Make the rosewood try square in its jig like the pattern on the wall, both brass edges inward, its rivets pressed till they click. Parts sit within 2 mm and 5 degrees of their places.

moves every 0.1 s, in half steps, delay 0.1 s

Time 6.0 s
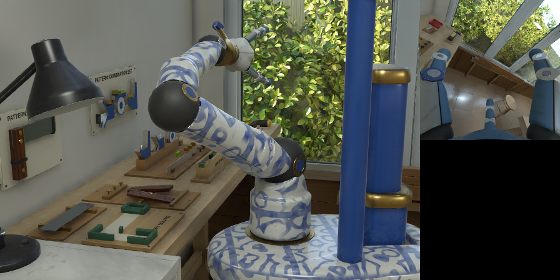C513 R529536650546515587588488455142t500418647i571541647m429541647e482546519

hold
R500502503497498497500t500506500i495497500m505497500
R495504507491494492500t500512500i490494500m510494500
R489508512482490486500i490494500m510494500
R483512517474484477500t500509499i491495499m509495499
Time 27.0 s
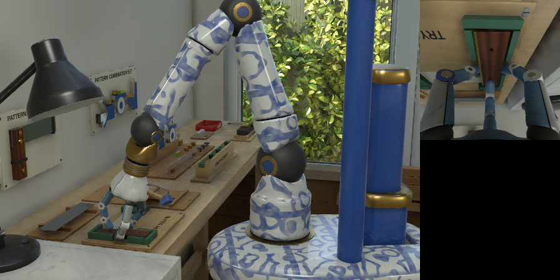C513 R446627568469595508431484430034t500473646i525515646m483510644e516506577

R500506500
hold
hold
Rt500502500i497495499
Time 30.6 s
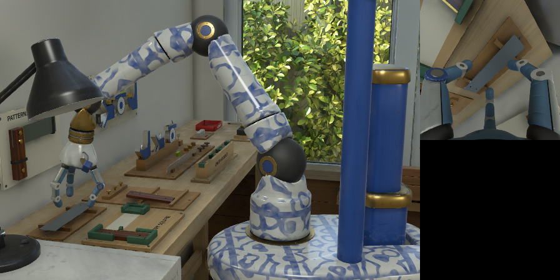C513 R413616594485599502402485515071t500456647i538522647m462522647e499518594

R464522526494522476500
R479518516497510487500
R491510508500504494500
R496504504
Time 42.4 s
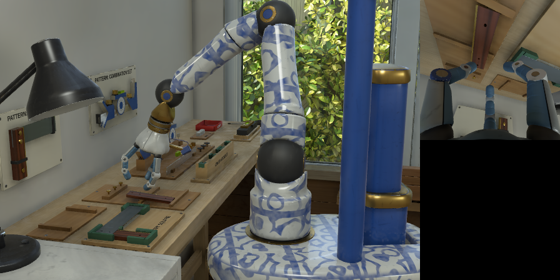C513 R454614629466593511452493412056t500464647i531518647m469518647e539510603

R507518526488520511500
R505514514495510507500
R501508504498504504500
R499502501
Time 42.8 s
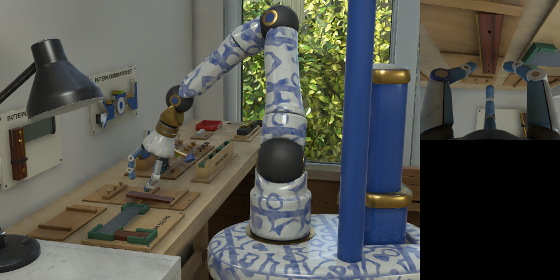C513 R455618635460591509439480423056t500464647i531518647m469518647e542512608

hold
R500500500
hold
hold
hold
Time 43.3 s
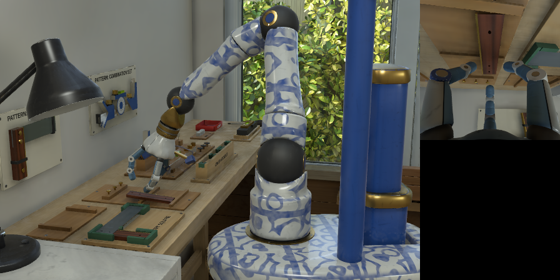C513 R455618635459591509439480424056t500464647i531518647m469518647e542512608

R500506500
R500516500501502499500
R500524500
R501528499500502500500
R503528500
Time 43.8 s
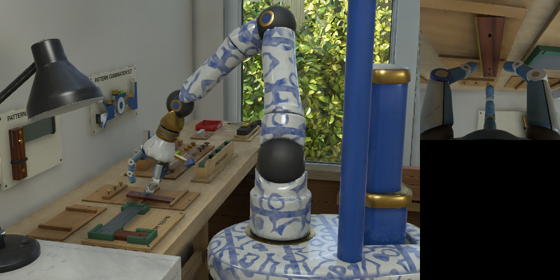C513 R455621635460591510438480424056t500464647i531518647m469518647e540513608

R501524501
R500516500
R499510499
R500504500
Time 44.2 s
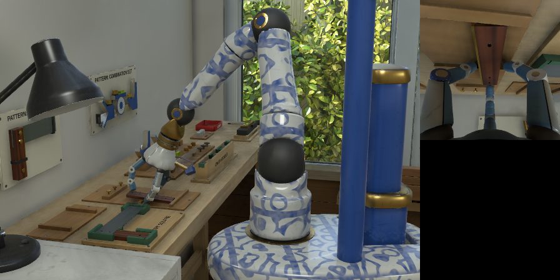C513 R455626635459591509438480425056t500464647i531518647m469518647e537514610

hold
hold
Rt500503500i498498500m503499500
Rt500508500i493495500m508496500
Rt500512500i490494500m510494500
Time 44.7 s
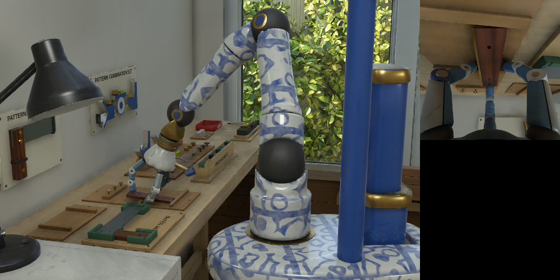C513 R455627635460591509438480425053t500465647i530518647m470517647e537514610

Rt500502499i497498499m503498499
Rt500504498i493496497m506496497
Rt500505498i492494496m506496497
Rt500507498
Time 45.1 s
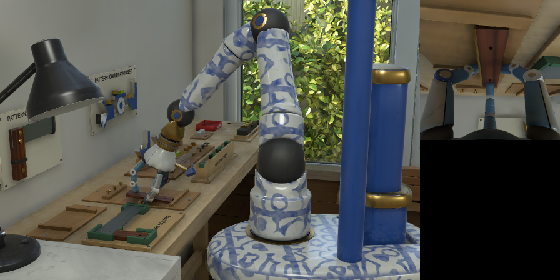C513 R455627635459591509438480425040t500471646i524515646m478513645e536514610

Ri495494498
Rt500507498i495493498m503499499
hold
Ri495492498
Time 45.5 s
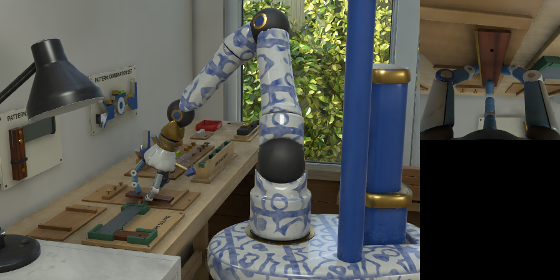C513 R455627635459591509438480424034t500472646i523516646m483510644e536514610

R500498500
R500490500
R500480497
R499464487
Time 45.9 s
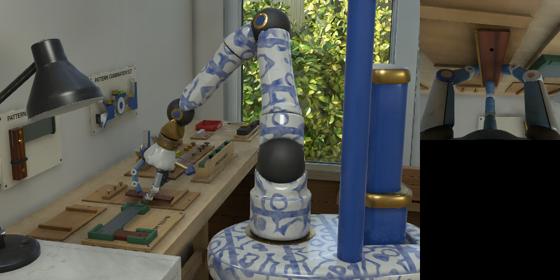C513 R455625635459591509438480425034t500472646i524516646m484510643e537514610

R495452470501502499500
R488450436500502497500e504472441
R482456401499504496500e493468423
R481470378498504494500i495491497e481468410
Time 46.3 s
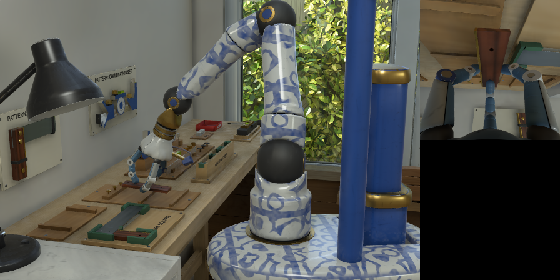C513 R453616626461591510436481425034t500472646i524516646m484510643e539509602

R480480368496504496500e473472403
R477492365496504496500e472478408
R480500368496504496500
R482508383497504497500
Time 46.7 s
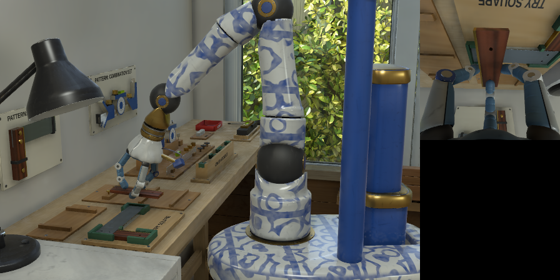C513 R450613599465593511433483428034t500472646i524515646m484510643e534503581

R486510403497502497500
R485512414497502497500e482502516
R487522418497502497500
R486530421497502497500
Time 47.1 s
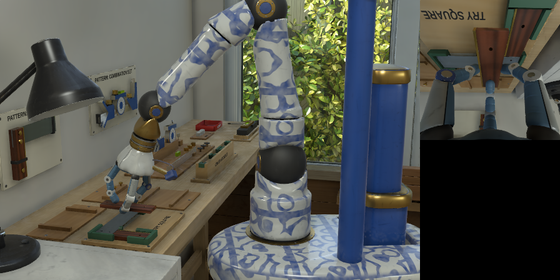C513 R447615579467594511431484430034t500472646i524515646m484510643e530503573

R490530440
R494524466
R498514483
R499506490
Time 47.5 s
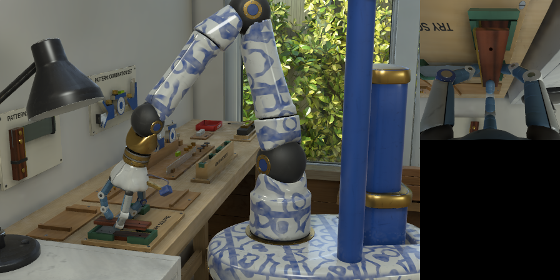C513 R445621569468594511430484430034t500472646i524515646m484510643e521505579

R500502497
hold
R500500500
hold
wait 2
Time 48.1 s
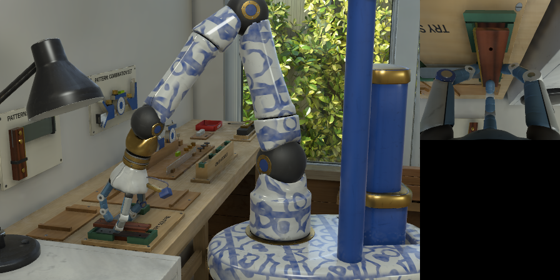C513 R445621568468594511430484430034t500472646i524515646m484510643e520505579

R500504500499500499500
R499512501t500506498i495491497
R499516501499498499500
R500516500
R501512501
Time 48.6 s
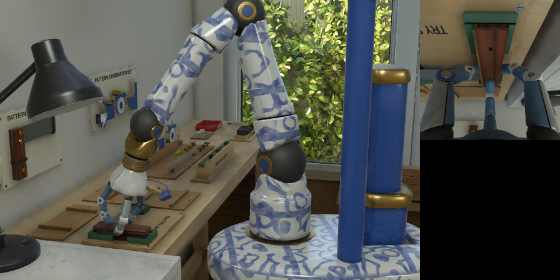C513 R445623568469594510430484430034t500472646i525515646m484510643e518506581

R501510501
hold
hold
R500500500
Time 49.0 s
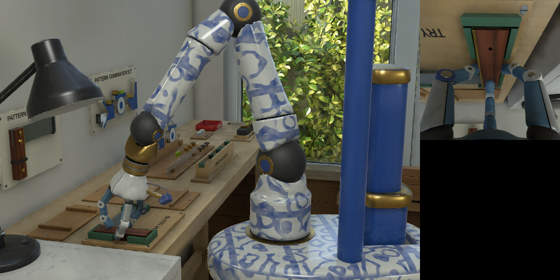C513 R445626568469594510430484430034t500472646i525514646m484509643e516506581

hold
Rt500504499i496494498
Rt500501499i499498499
Rt500499500i501500500m499500500
Rt500499500i501501500m499501500
Rt500498500i502501500m498501500
Rt500498500i502501500m497502500
Rt500494500i505502500m492504501
Rm489506502
Rm490506502
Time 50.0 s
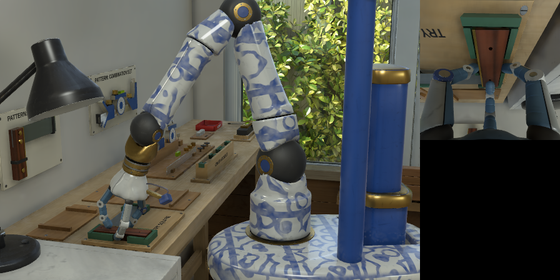C513 R445626568469595510430484430042t500468646i528516646m481511643e516506581

Rm492504502
R500498500
R500490500m497502501
R500482500
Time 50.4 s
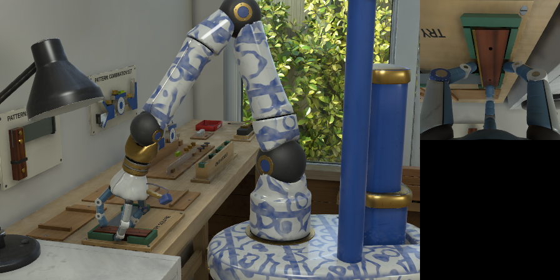C513 R445625568469595510430484430054t500464646i531518646m471517646e516506581

R500478500
R500478500
hold
R500494500
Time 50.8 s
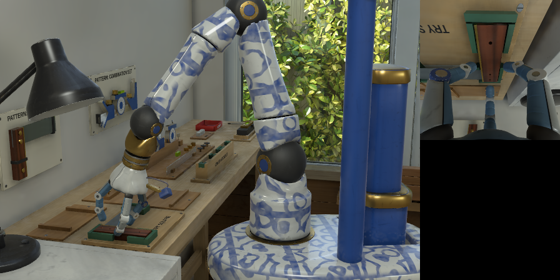C513 R445622568469595510430484430056t500464646i531518646m469518646e520505580

hold
hold
R497488505t500502500i498499500m502499500
R495474515497500500500t500508500i493496500m506496500
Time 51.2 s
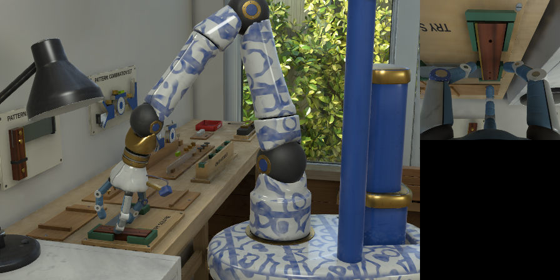C513 R445621568469595510430484430056t500464646i531518646m469518646e521505579

R492466545495500497500t500511500i490494500m509494500
R484466576493500495500t500511500i490494500m509494500
R475472605497500497500t500507500m507496500
R471478621503500500500t500505499i493496498m507496498e503516570
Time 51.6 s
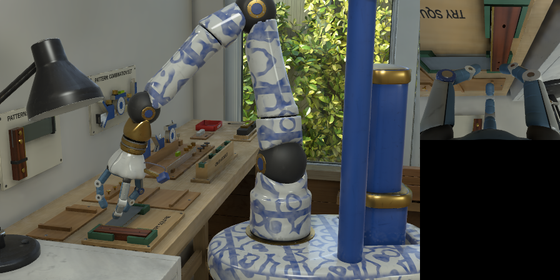C513 R443615577471595507430484430037t500474646i523513646m476513646e525504582

R471486630506500500500t500501500i499499500m501500500
R471494633507502499500i499499500m501500500
R471502633509502495500t500508497i490494496m510495496
R469506631508502491500t500501501i499500501m500500501
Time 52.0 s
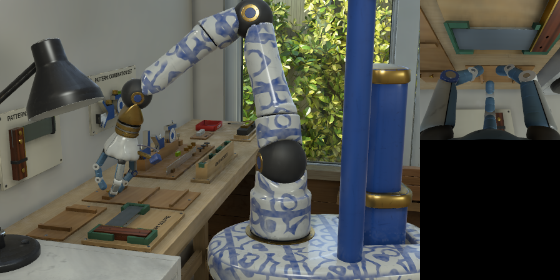C513 R437611603471595508430485430028t500478646i518510646m481511646e524509597

R468512633500500482500t500502499i497498499m503498499
R468518627493500474500t500508497i490494495m510494495e446580596
R472524607490500471500t500501500i499499500m501499500e437586583
R478528584489500472500t500506498i492496497m507496497
